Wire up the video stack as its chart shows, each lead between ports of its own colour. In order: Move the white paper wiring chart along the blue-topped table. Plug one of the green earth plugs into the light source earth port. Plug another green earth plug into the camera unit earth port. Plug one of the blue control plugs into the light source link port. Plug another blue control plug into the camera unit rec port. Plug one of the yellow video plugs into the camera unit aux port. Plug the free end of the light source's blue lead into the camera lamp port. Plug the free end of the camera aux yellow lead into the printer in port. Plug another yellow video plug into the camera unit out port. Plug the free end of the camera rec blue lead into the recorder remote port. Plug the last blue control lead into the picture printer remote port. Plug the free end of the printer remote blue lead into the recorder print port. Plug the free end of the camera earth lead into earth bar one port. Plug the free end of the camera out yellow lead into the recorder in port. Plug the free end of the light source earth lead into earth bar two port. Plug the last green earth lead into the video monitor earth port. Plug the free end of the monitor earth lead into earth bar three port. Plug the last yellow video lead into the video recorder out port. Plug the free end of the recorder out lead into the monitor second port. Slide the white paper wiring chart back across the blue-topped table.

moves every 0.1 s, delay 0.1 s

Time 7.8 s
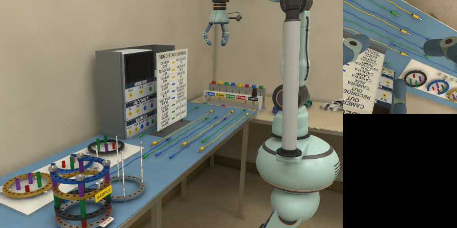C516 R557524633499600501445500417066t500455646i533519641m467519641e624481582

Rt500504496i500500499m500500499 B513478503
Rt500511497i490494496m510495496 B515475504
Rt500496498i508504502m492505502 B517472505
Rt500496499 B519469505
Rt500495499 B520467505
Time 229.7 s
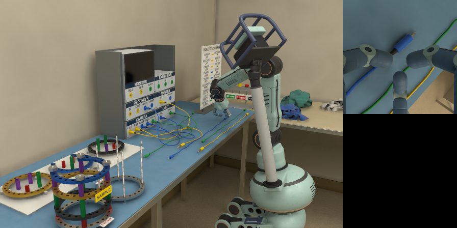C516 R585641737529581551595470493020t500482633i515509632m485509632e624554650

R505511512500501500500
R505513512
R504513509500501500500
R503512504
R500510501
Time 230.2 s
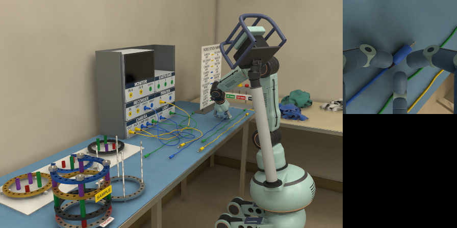C516 R587646741530581551595470492020t500482633i515509632m485509632e620554653

R500506500
hold
hold
Rt500505501i496498501m504498501
hold
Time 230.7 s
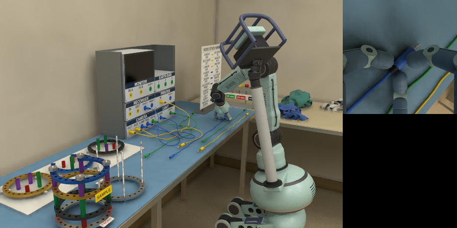C516 R587648742529581551595471492019t500483632i515508632m485509632e619554654

Ri496498500m504497500
Rt500505500i495497500m504497500
Rt500505500i495497500m504497500
R501502500t500500499i498499499m501499499
Rt500503496i496497496m505497495
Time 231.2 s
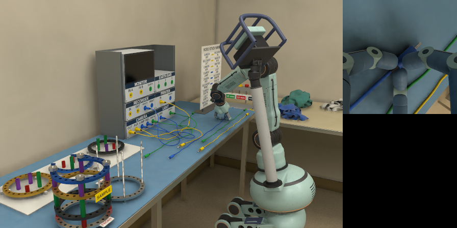C516 R587648741529581551595471492009t500488634i510506633m489507634e619554654

hold
Ri497498498
R500500501t500502499i499500501
R500499501
R500498500t500503499m504496497
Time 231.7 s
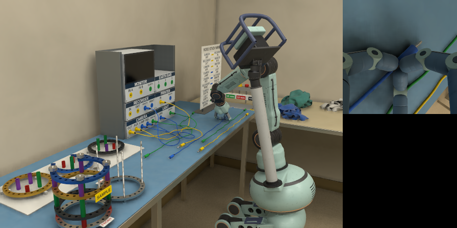C516 R587648742529581551595471492005t500489632i508504630m490507632e619554654

R500498500t500503498i499500501m505496496
R500498500
R500495500
R500491500
R500486500
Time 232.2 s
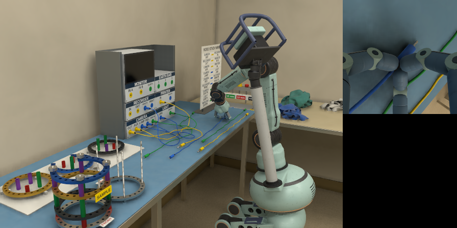C516 R587646742530581551595470492005t500489632i508504631m491506632e620554653

R500479500t500504498i496498497m505497497
R500481500
R500490500
hold
R500500501
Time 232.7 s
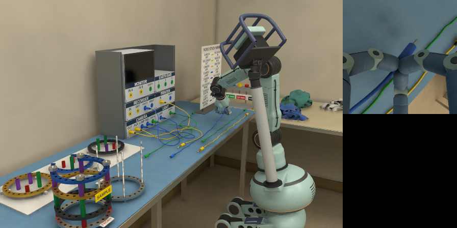C516 R587639741529581551595470492002t500490632i506503629m491506632e622554650

hold
R493497500499495501500t500505497i495497498m507494495
R480490501497487504500t500507496i494496496m509494493
R465483501496478506500
R452477501497469508500i494496496m509493493
R444474501499463508500t500508495i493496495m510493492
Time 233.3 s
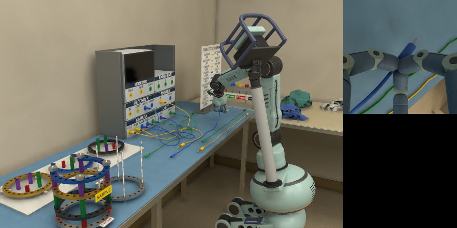C516 R578635742516584552596475511002t500490632i505503629m491506632e624554649

R440472501501459507500t500509494i492495494m512492491
R440473501504460506500t500510493i490494493m513491489
R441474501508461506500t500511492i490494492m514491488
R442476499510461506500
R445479497511462505500
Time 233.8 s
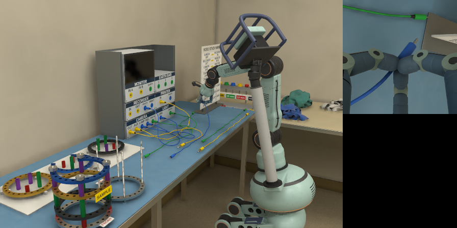C516 R545620742468581550567481572001t500491633i505503630m492506633e624554649

R447486499511467505500
R447495503510472505500
R455504507507481504500
R466510509504490502500
R480511507
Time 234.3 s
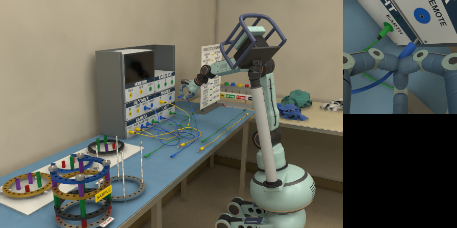C516 R516614742438569538521469593001t500491633i505503630m492506633e615555658

R492506503500499501500t500510494i491495494m512492490
Rt500508495i493496496m510493492
R500500500i493496495
Rt500508494i493495495m511492491
hold
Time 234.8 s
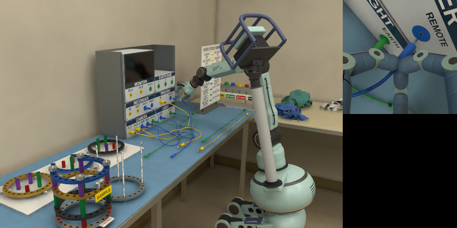C516 R511617744437568536519468593001t500491633i505503630m491506633e611556662

R499499499501500501500
R498497499501499502500
R498497499501499502500
R497499500501499502500
R497501502
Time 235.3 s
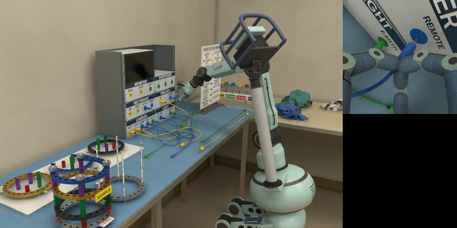C516 R510616744435566537519467593001t500491633i505503630m492506633e612556662

R497504504
R497504504
R497501502
R498499501
Rt500510493i491495494m512492490
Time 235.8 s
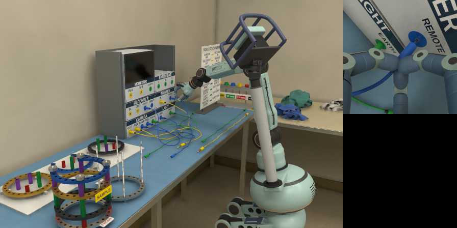C516 R508617745434565537518467593001t500491633i505503630m492506633e610556663

Rt500511492i490494492m514491488
Rt500512491i489493491m515490487
hold
R497500502
R495499503499499499500
R493499504
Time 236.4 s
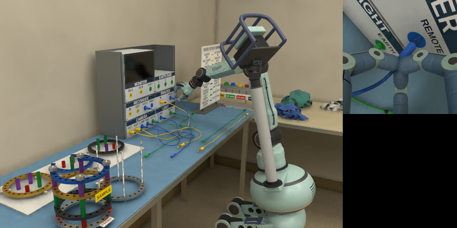C516 R508616745434565537518467593001t500491633i505503630m492506633e610556663

R492500505
R490500506
R489501507
R490501506
hold
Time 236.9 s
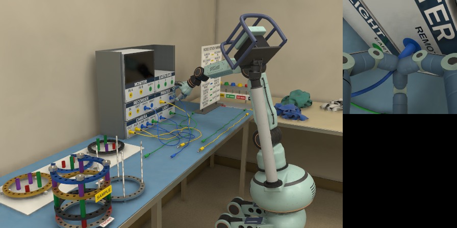C516 R506616747434567535517468593001t500490633i504502629m491505633e608557666

R493501505
R496501503
R499501501
R501501500
R502501499
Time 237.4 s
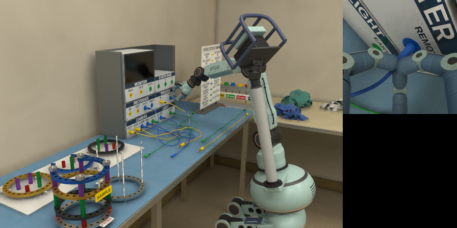C516 R506616747434566535517468593001t500490633i504502630m491505633e608557665

hold
Rt500509494i493496495m511493491
Rt500510493i492495494m513492490
Rt500511492i490494492m514491488
Rt500509492i492495493m512492489
R501499499t500502496i499499498m505496494
R505493496t500494499i508504502m496501498
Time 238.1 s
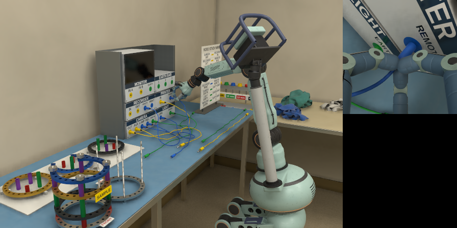C516 R506616746434566535517468593001t500491633i504503630m492506634e608557665

R510483492500499500500t500492500i511506502m493503499
R510482478500496499500t500492501m492504500
R505494457500490496500t500496500m495503501
R501503442500485495500
R500507437500483496500
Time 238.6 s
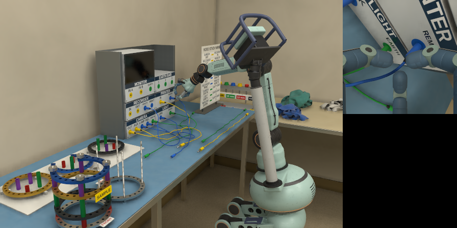C516 R510611735433568531509467594020t500482633i515508632m485509632e615555659

R499510435500482496500
R499510435500481496500
R499510434499479496500
R499510434499478496500
R498510434500478496500
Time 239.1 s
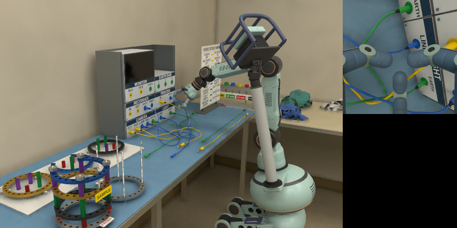C516 R510616699432573508475466591021t500482632i516509632m484509633e627554654

R498509435500478497500
R498510433499476497500
R498510433499476497500
R498510433500475497500
R498510435500475497500
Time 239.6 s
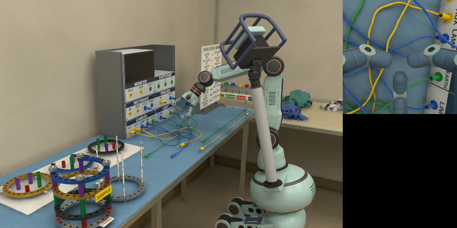C516 R509621662439577482438468572021t500482632i516509632m484509633e631554660

R498511433500475497500
R498510433500476498500
R497510434500476499500
R497511434500476499500
R497515435500478499500
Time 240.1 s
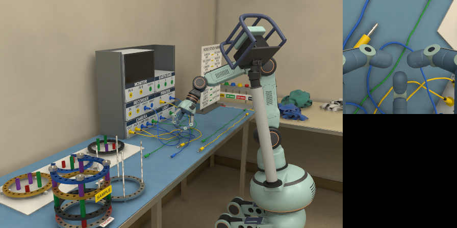C516 R509627626456580459412470537021t500482632i516509632m484509633e619555665

R497521441500481499500
R496525455500486500500
R496526474500492500500
R497520488
R499510495
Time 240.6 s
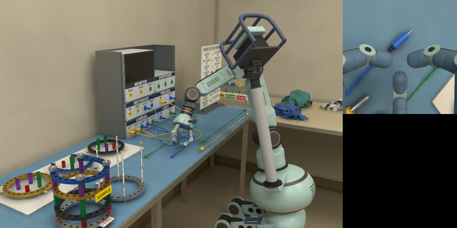C516 R508638599471581450405471509021t500482632i516509632m484509633e602558661

hold
hold
hold
R497505496
R494510491
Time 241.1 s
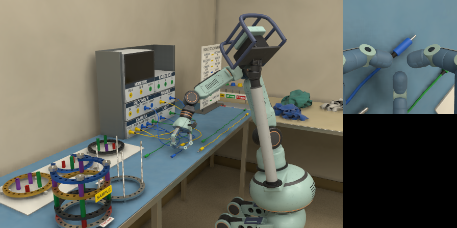C516 R507641598471581449405471509021t500482632i516509632m484509633e601559660

R494513491
R496512494
R498511497
R499510499
R500506500
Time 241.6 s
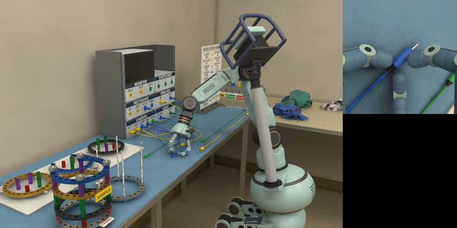C516 R505648594471581449405471508021t500482632i516509632m484509633e595560658

Rm500499500
hold
R500503500
Rt500504501i496498500m503496500
hold
Rt500504500i496498500m504497500
Rt500505500i496498500m504497500
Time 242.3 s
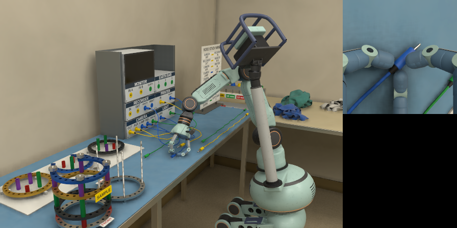C516 R505648594471581450405471509015t500485633i513508633m487508633e595560658

Ri496498500m504497500
Rt500502500i498499500m501498500
Rt500501498i497498498m503497497
Rt500503497i496498497m504496496
hold
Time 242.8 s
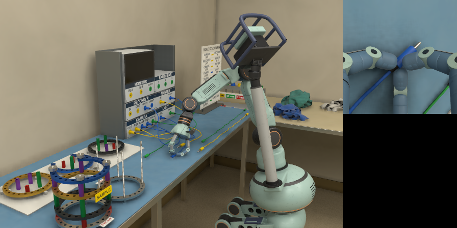C516 R505648595471581449405471509009t500487633i510506632m489507633e595560658

R500501499i498499499m504497497
R500500499i499499501
R500499500
R499498500m504497497
R499498500t500503497i499499500
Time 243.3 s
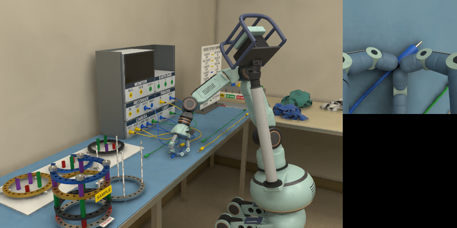C516 R505648594471581449405471509006t500488632i508505630m491506632e595560658

R500497500
R500494500
R500490500t500503498
R500482500t500504498m504496496
R500477500
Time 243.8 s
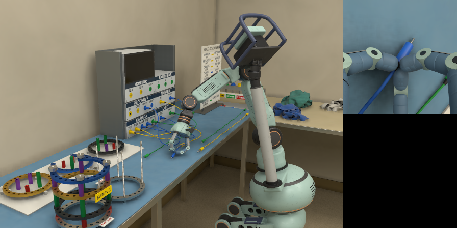C516 R505645594471581449405471509005t500489631i508504631m491506632e596560658

R500484500
hold
Rt500503499i496498498m505496497
hold
hold
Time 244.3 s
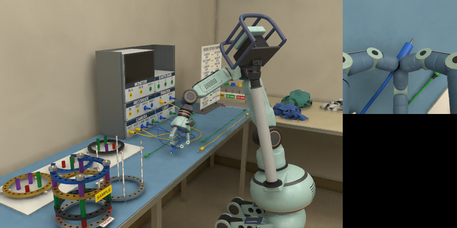C516 R505639594471581449405471509004t500489632i507504630m492506632e598559659

hold
Rt500504498
R500497500t500505497i496498498m506495495
R499484503500502500500t500507496i494497496m509494493
R499470509500505500500i493496496m509493493
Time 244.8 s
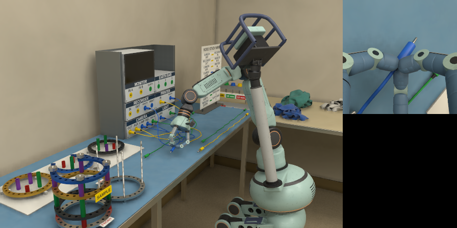C516 R505637595471581450405471509002t500490632i506503630m492506632e598559659

R497466528502514499500
R495469547503524498500t500507495m510493492
R494479559503530499500t500508495i493496495
R493486564502533500500t500510494i491495494m512492490
R493489566501534501500t500511493i490495493m514491489
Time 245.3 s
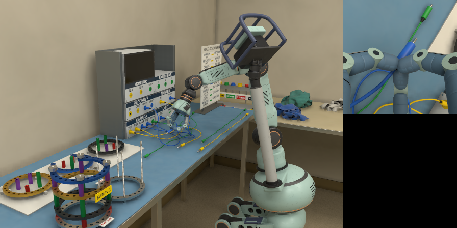C516 R502622617455583467415472544001t500490633i505503630m492506633e610556664

R493489566501535502500t500511492i489494492m514490488
R492490567500536504500t500511492i489494491m515490487
R492491566500535505500
R492490566500534507500
R492490566499533508500
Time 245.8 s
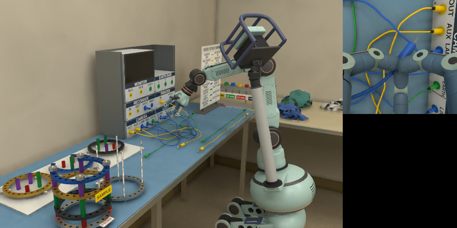C516 R497616654439579500460469586001t500491633i505503630m492506633e620555665

R492490567498533509500
R490492564499531510500
R485498560499526510500
R480505550500520508500
R478511536500512505500
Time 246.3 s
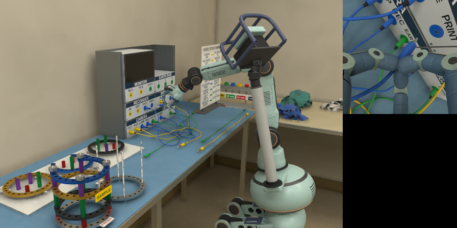C516 R491612689435570531515472595001t500491633i505503630m492506633e618555663

R480513522500505502500
R488509511
Rt500510493i491495493m513491489
R499500500t500508494i493496495m511492491
hold
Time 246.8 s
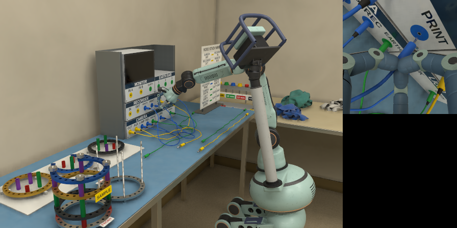C516 R484616698436568536524472593001t500490633i505503630m492506633e609557664

hold
hold
hold
hold
hold
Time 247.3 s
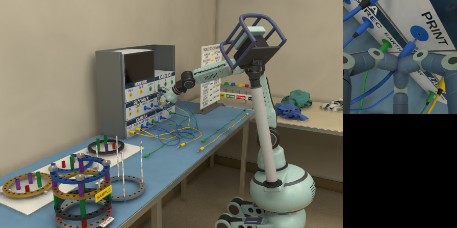C516 R484616698436568536523472593001t500490633i505503630m492506633e609557664

hold
R500499499501499501500
R499498499501498502500
R498498500
R498500502500499500500
R497503503
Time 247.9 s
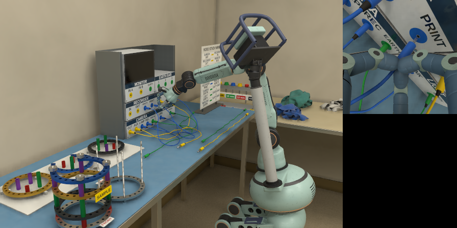C516 R484615697434566536522472593001t500490633i505503630m492506633e609557664

R497504504
R497502504
R498500502
hold
R499500500t500509494i492495494m512492490
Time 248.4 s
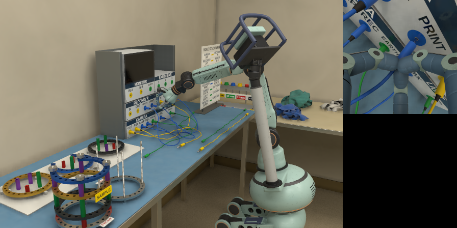C516 R482616699434566535522472593001t500490633i505503630m492506633e607557664

Ri493496495m511492491
Rt500510493i491495493m512491489
R499500501t500511492i489494492m514490488
R496499503500500499500i489494491m515490487
R493499504499500498500
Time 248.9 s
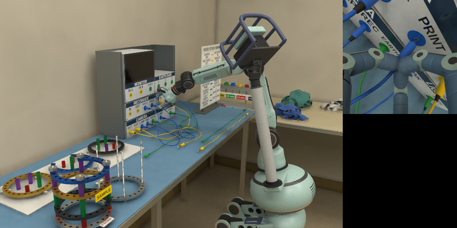C516 R482616699434566535522472593001t500490633i505503630m492506633e607557664

R491500505
R491500506
R489500507
R489501506
R489501506
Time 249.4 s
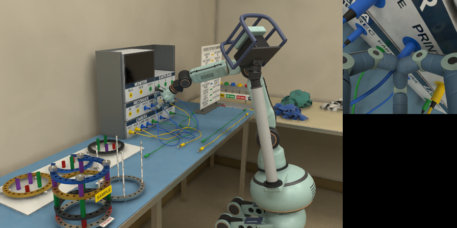C516 R479616700435568535521472594001t500490633i504502629m491505633e604558665

R491501505
R494501503
R498501501
R501501500
R503501499
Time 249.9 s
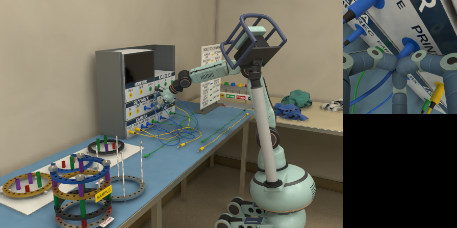C516 R479616700435568535521472594001t500489633i504502629m491505633e604558665

R503501499
R502500499
hold
hold
hold
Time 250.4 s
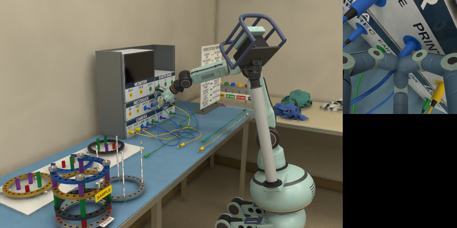C516 R480616700435568535521472594000t500490633i504502630m492506634e605558664

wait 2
Rt500509494i492496495m511492491
hold
Rm511492490
Rm511492490
Rt500505496i497498497m507494493
R502497499t500497498i505503500m499499497
R506488494500499499500t500492499i510506501m493502498
R510481487500496498500t500492500i510506502m492503499
R507489468501488495500m493503501
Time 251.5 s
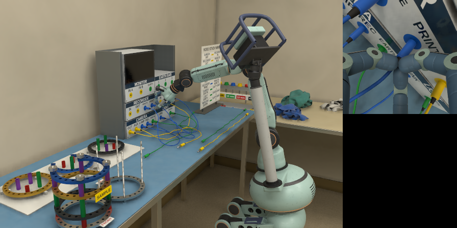C516 R481614699435568534520472594006t500487632i509505631m491506632e607557664

R500502450502479491500m497502501
R496510440502473489500
R495513437502470489500
R495514436502469490500
R495515435501468491500
